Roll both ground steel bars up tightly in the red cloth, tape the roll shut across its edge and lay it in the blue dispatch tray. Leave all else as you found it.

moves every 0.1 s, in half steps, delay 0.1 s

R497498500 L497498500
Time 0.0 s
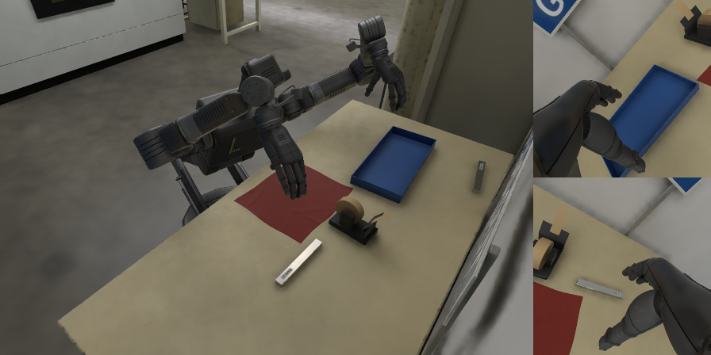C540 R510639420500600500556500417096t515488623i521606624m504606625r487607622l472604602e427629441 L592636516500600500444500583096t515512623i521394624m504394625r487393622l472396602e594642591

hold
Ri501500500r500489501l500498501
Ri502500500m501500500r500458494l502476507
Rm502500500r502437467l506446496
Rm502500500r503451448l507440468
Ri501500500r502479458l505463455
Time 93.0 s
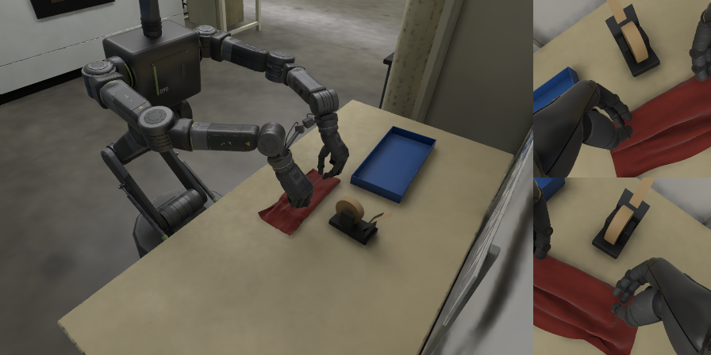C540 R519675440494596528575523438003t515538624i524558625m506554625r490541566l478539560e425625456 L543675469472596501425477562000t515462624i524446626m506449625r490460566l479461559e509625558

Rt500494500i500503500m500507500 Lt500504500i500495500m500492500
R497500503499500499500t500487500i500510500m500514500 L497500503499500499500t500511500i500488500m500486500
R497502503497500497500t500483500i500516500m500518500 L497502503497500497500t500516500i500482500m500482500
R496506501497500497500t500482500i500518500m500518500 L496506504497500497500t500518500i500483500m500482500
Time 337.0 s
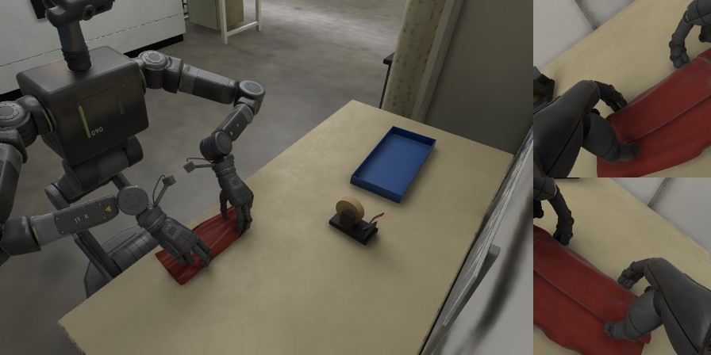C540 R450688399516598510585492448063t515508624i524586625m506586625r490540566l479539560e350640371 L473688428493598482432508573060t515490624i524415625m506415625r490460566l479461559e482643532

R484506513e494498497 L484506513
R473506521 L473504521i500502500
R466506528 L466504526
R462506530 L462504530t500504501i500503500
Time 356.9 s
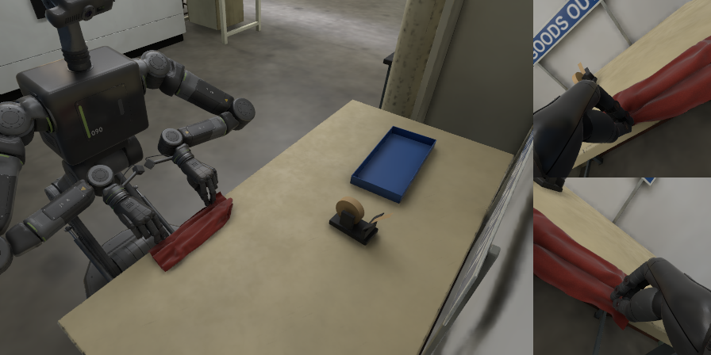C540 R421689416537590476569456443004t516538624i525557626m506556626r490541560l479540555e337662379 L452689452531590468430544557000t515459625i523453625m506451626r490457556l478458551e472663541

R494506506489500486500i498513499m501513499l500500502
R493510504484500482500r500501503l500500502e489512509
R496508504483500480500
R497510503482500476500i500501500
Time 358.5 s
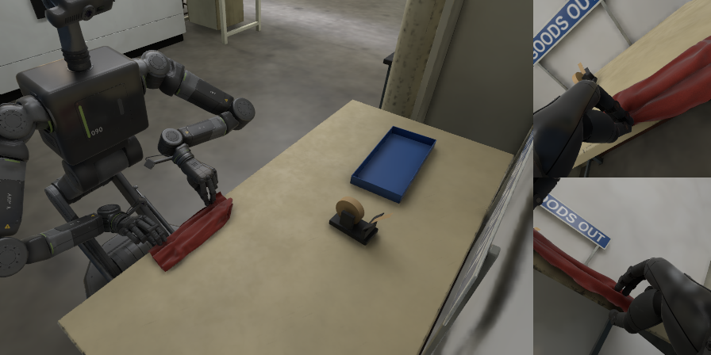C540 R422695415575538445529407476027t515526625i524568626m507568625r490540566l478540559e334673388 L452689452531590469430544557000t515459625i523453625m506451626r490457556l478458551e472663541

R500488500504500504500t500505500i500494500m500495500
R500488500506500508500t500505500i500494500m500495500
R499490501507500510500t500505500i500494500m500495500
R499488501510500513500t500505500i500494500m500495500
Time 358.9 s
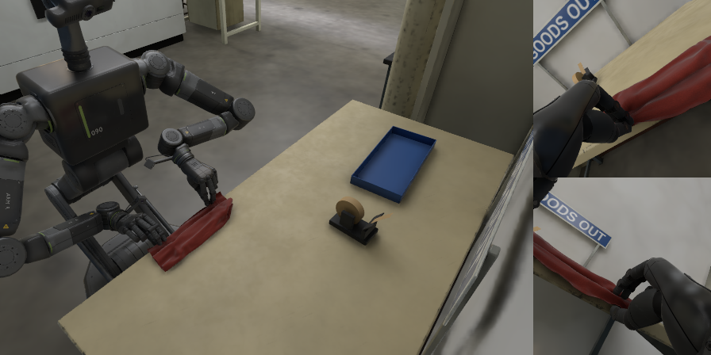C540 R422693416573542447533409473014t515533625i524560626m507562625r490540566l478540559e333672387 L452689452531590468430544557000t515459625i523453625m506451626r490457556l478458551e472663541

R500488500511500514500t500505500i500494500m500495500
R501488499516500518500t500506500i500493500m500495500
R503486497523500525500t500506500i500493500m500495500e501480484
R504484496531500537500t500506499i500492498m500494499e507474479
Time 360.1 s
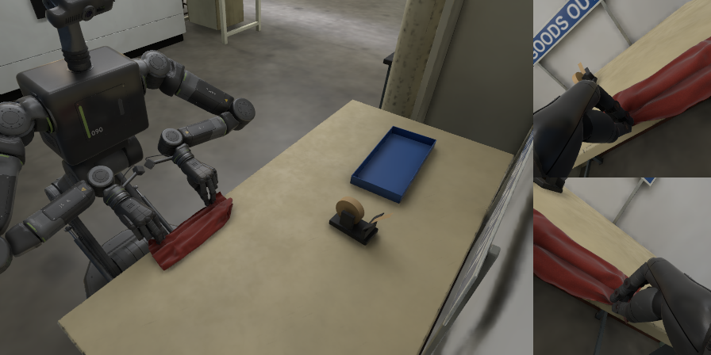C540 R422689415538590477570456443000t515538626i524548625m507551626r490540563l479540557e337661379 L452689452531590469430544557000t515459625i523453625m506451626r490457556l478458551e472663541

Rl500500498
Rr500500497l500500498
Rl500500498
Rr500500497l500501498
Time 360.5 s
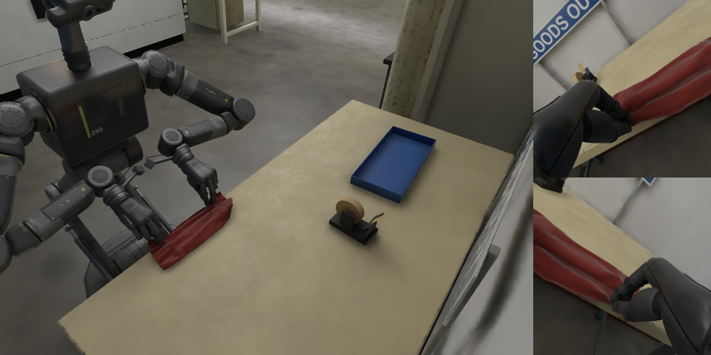C540 R422689415538590477570456443000t514539626i524548625m507552626r491540560l479540555e337661379 L452689452531590469430544557000t515459625i523453625m506451626r490457556l478458551e472663541

R500500500l500501498
Rr499501498l500501498
Rl500501498
hold
Rr500502499
hold
R501494499500500503500 L504494499
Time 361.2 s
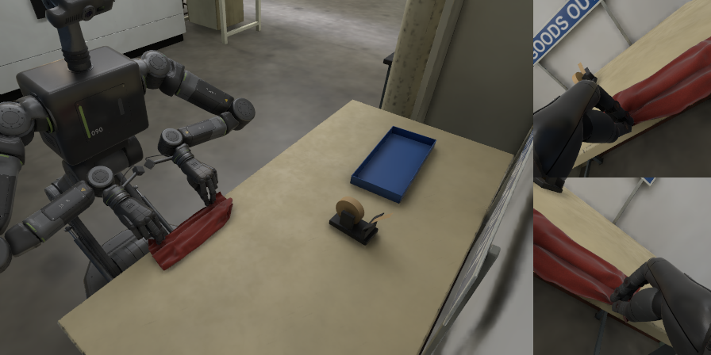C540 R422689415538590477569456443000t514539626i524548625m507552626r490542556l478542551e337661379 L452689452531590469430544557000t515459625i523453625m506451626r490457556l478458551e472663541

R507482493 L511484494500500503500
R518472484504500507500 L521474487504500507500
R528468474510500513500 L531468477510500513500
R532472467511500514500 L538472473511500514500
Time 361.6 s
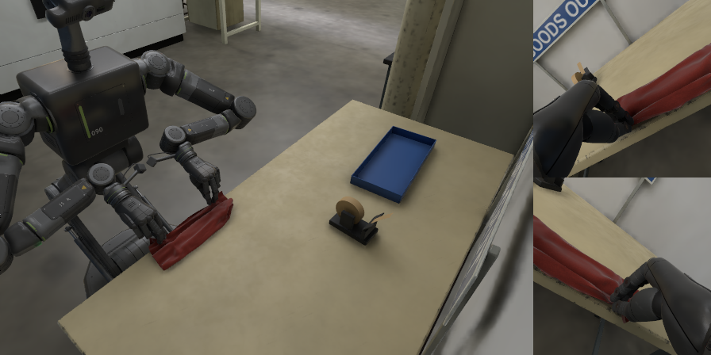C540 R425685412533592479572461442000t514539626i524548625m507552626r490543556l478542551e339658377 L456685450526592472428538558000t515459625i523453625m506451626r490457556l478458551e475660540

R534480466511500511500e515466484 L539480472510500513500e518466487
R532490465507500507500 L538490476506500508500
R531496466 L540496477503500503500
R528502469 L537502480
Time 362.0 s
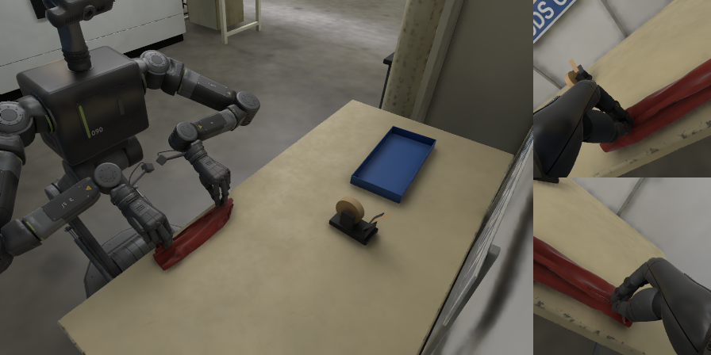C540 R432683406528595485574469440000t515539626i524548625m507552626r490543556l478542551e341653375 L463683444520595476426531560000t515458625i523453625m506451627r490457556l478458551e477655538

R524502473 L534502483
R517502477 L525502489
R507500487499502501500
Li498507497
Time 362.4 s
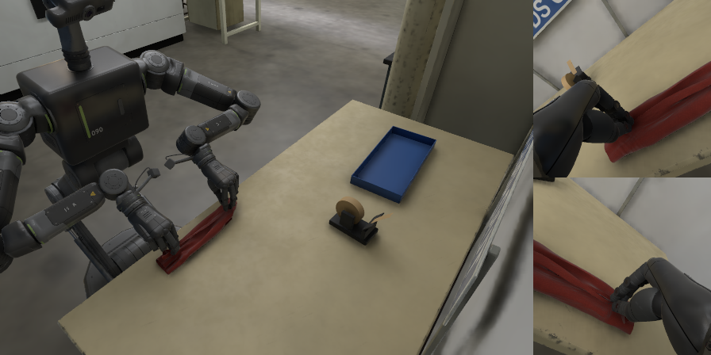C540 R436684402527595485574469440000t515539626i524548625m507552626r490543556l478542551e342653374 L468684441520595476426531560000t515458625i523452625m506451627r490457556l478458551e478654538

hold
hold
hold
R501500490 L507500499
R508500486 L514500494t501484494i497506498
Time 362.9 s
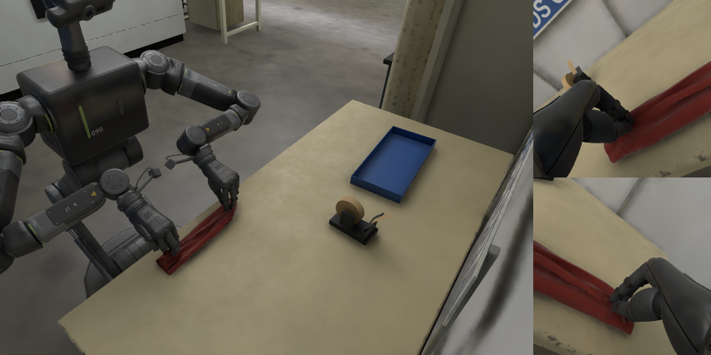C540 R436684402527595485574470440000t515539626i524548625m507552626r490543556l478542551e342653375 L468684441520595476426531560000t516458625i524452625m506451627r490457556l478458551e478654538

R511500483t501512496i499498499m499498498r500500502l500499501 L517500491t500492496i499500499m500502497r500501502l500501501
R511500486t501497498i501511501m499509499r500499504l501499503 L517500491t500506499i501490501m500489499r500501504l501502505
R507502490t500487499i500517501m499517500r500499506l501498507 L511500494t499517500i501483501m500483500r500503507l501503506
R506502494499500499500t499484499i499518500m500516500r500499504l500499504 L507500496t499518500i500480499m500481499r500502507l501502506
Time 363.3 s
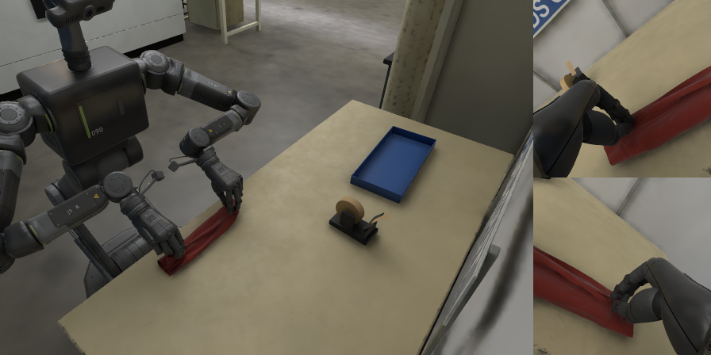C540 R439684399527595485574470439008t515536624i525558626m506560625r490542560l479540555e343652374 L472684439520595477426531560006t516464624i524444626m506441626r490459560l479460555e478654537

R507500496i499512499m500509500 L506498494i499487499m500489499r500501505
R511498491t500495500r500500502l500500502 L510496490t500505500m500495500r500500502
R514496489i500501500l501499503e508490497 L514496489t500501500r500500502l500500501e504490493
R516496487r500500502 L517496486r500500501l500500501
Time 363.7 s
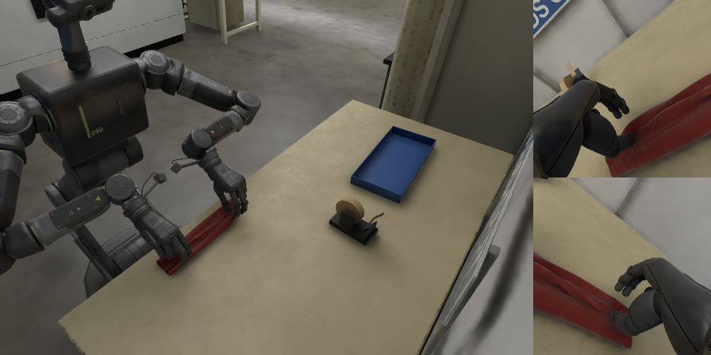C540 R441684397527595484574469440031t515524624i524570625m506569625r490541564l479539558e344652374 L474684437521595477426531560031t515476624i523431625m506430625r490460565l479461559e478654536

R517494486r500500502l500500501 L517496486m500501500
R516494487 L516494487
R510482493r500499501 L510482493
R503470500501500501500 L503470497500500503500
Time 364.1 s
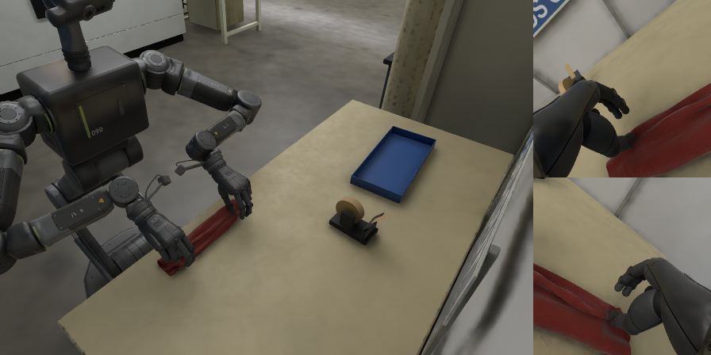C540 R444683394527595484574469440031t515524624i524569626m506569625r490541566l478539559e346650374 L477683434521595477426531560030t515476624i523431625m506431625r490460566l479461559e479652534

R494462509509500506500 L490462504504502510500
R490462516516500513500 L480464509509502517500
R485472521520498517500 L476472510511502523500
R483482523521498518500 L475484511514502525500
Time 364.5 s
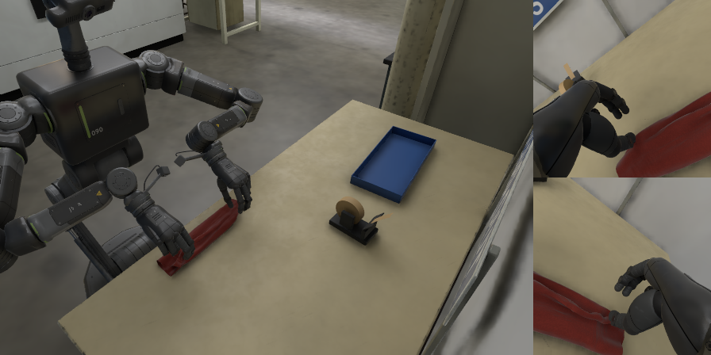C540 R443677397520598493576480438030t515524624i524569626m506569625r490540566l478539559e348647373 L474677436511598481424520562030t515476624i523431625m506431625r490460566l479461559e480649533

R486492520518498515500 L479490510511500523500
R492494514514500511500 L484494507507500516500
R494496509509500506500 L490496504506500508500
L497496503503500503500
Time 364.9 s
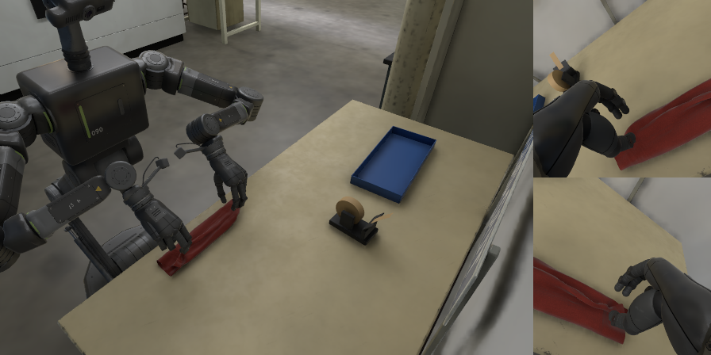C540 R440676400512599504577493437030t515524624i524569626m506569625r490540566l478539559e349645373 L470676437499599487423507563030t515476624i523431625m506431625r490460566l479461559e481647531

hold
L499498501
hold
R496496493499500501500t500495500i500506500m500506500 L504498504t500501500i500499500m500499500
R489492477t500489500i500511500m500511500e486484492 L514494511503500500500e506488514
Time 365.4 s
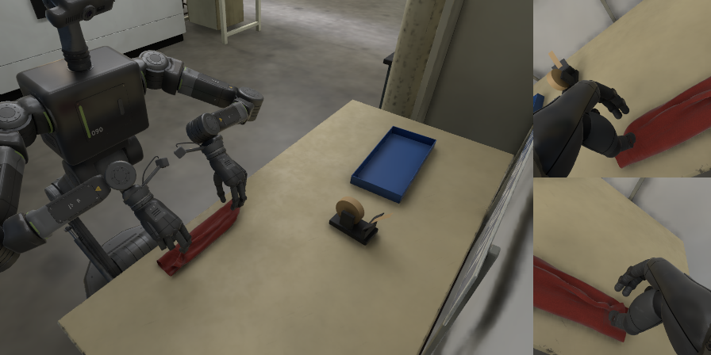C540 R440676400512599504577493437033t515523624i524570626m506571625r490540566l478539559e349645373 L470675437499599488423507563030t515476624i523430625m506431625r490460566l479461559e481647531

R477486455497500506500t500485500i500516500m500516500 L530490524504500499500e509480525
R467482434497500508500t500486500i500513500m500513500 L543486537507500499500
R461476417497500511500m500508500 L557482548508500500500
R460476412496500513500 L568480553510500499500
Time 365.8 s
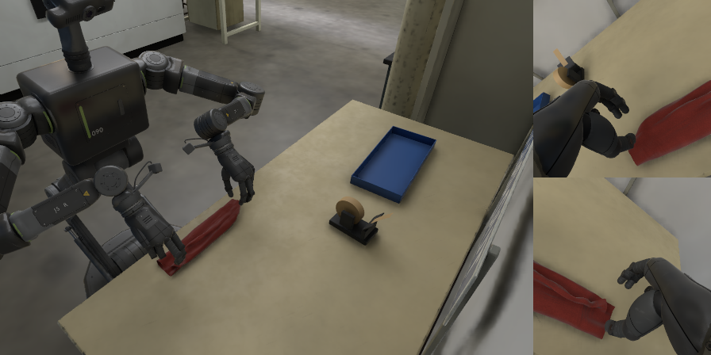C540 R434673388506600502578496437066t515506624i524587626m506587625r490540566l478539559e341640370 L479673444499600492423504564032t515477624i523430625m506430625r490460566l479461559e482643538

R464478422497500511500 L570480555510500499500
R473482442497500508500 L565480553510498499500
R483488466 L552484544507498499500
R491494486 L538488532506500500500
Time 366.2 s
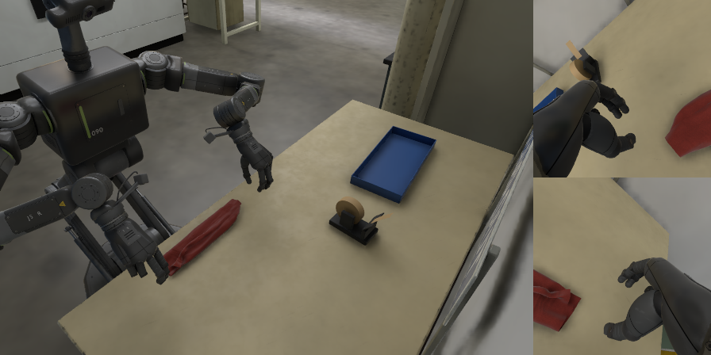C540 R429670375500600500578500437068t515505624i524588626m506588625r490540566l478539559e334636368 L492670454500600498422501563032t515477624i523430625m506430625r490460566l479461559e483639548

L521492518
hold
hold
L499498501
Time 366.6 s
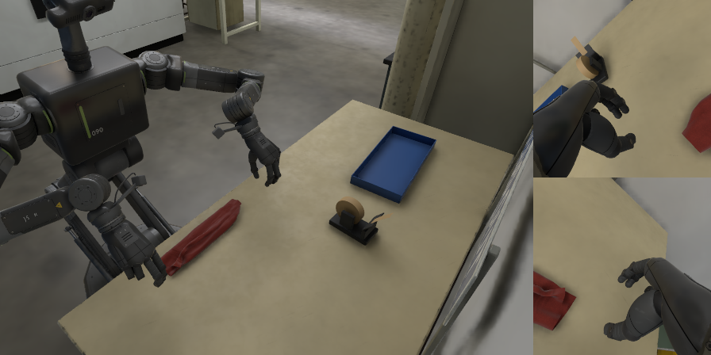C540 R428669375500600500578500437068t515505624i524588626m506588625r490540566l478539559e334636368 L495669456499600500423500564032t515477624i523430625m506430625r490460566l479461559e483638550

hold
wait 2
B500503497
B501512487
B503524472
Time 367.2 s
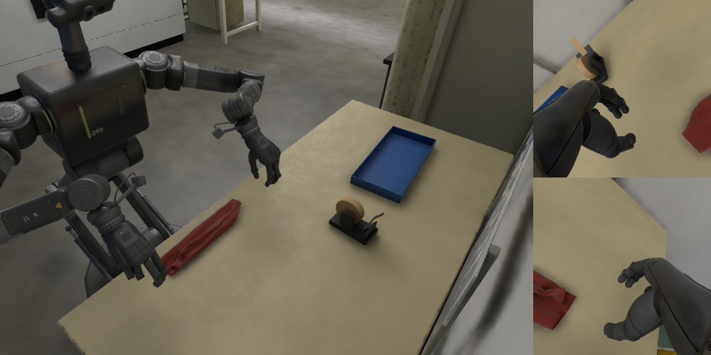C540 R427670375501600500577500436068t515505624i524588626m506588625r490540566l478539559e333636370 L495669455500600500424500564032t515477624i523430625m506430625r490460566l479461559e484638550

B504537456
B506548444
R503496506 B507556436
B508561429
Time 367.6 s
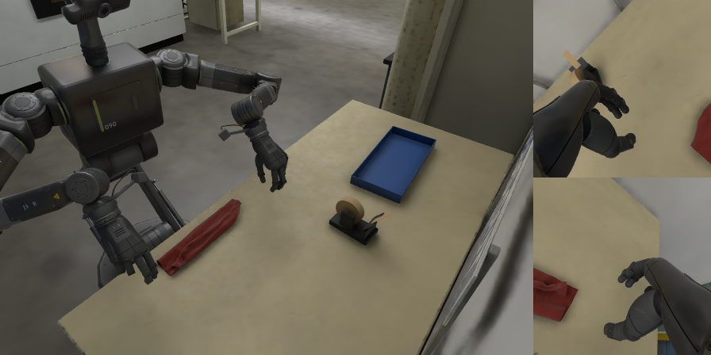C540 R422669379500600500566500425068t515505624i524588626m506588625r490540566l478539559e329636389 L501669449500600500434500575032t515477624i523430625m506430625r490460566l479461559e505638543

B509563426
B509562427
B509559430
B508553437
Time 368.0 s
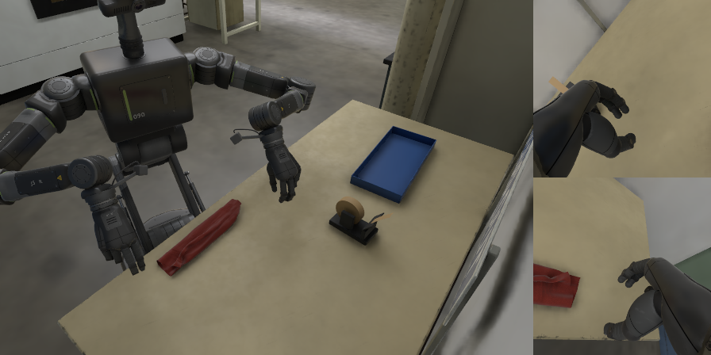C540 R416669387500600500548500413068t515505624i524588626m506588625r490540566l478539559e325636416 L508669437499600500452500588032t515477624i523430625m506430625r490460566l479461559e531638528

B506546445
B504535458
B502524471
B501512487
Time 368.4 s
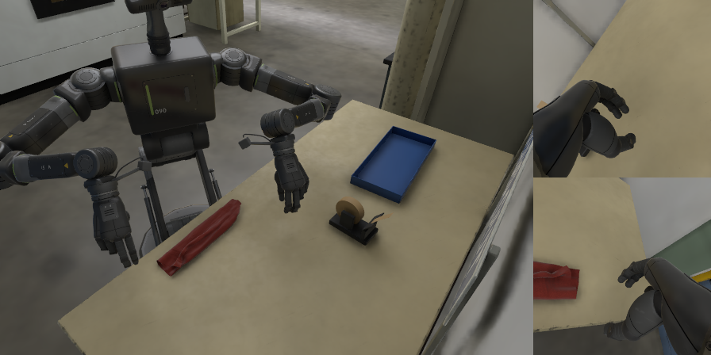C540 R413669391500600500536500407068t515505624i524588626m506588625r490540566l478539559e326636432 L511669429499600500464500593032t515477624i523430625m506430625r490460566l479461559e546638516

hold
hold
hold
hold
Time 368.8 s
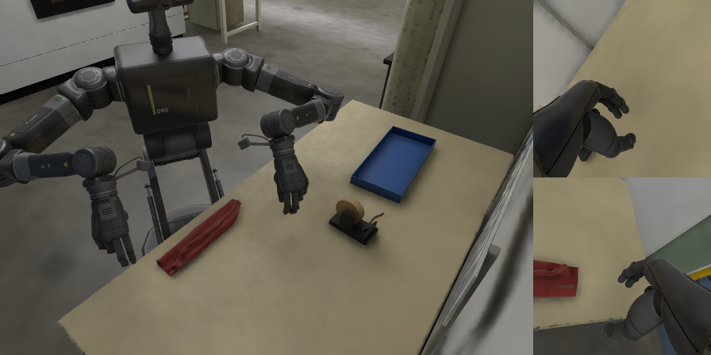C540 R412670391501600500536500407068t515505624i524588626m506588625r490540566l478539559e327636433 L510669428500600500465500594032t515477624i523430625m506430625r490460566l479461559e546638516

hold
hold
hold
hold
L513492499500498500500
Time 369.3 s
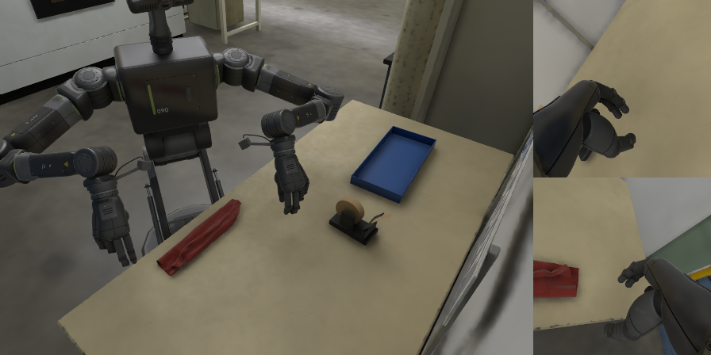C540 R412669391500600500536500407068t515505624i524588626m506588625r490540566l478539559e327636433 L510669429499600500465500594032t515477624i523430625m506430625r490460566l479461559e546638516

L531488494500494500500
L558478487500488500500
L576472483500484500500
L592466478500480500500
